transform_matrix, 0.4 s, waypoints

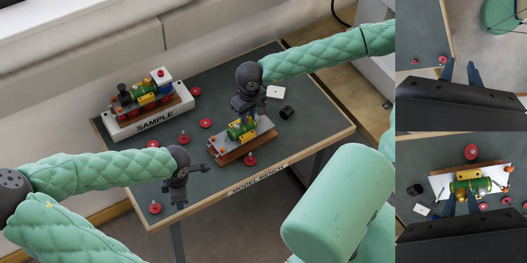R 648 -371 132, 0 0 -100, 11 99 0, 26. L 555 11 172, 1 0 -100, -82 58 0, 31. Base. Camera -73 438 1552, 45 -37 -81, -67 -74 -4
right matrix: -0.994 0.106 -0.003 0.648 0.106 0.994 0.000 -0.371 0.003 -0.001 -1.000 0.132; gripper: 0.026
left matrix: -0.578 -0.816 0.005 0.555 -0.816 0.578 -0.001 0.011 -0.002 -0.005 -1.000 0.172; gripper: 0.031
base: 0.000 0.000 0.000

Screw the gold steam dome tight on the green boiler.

right matrix: -0.549 0.836 -0.005 0.647 0.836 0.549 -0.005 -0.370 -0.001 -0.007 -1.000 0.132; gripper: 0.016
left matrix: -0.579 -0.816 0.006 0.555 -0.816 0.579 -0.001 0.011 -0.002 -0.006 -1.000 0.172
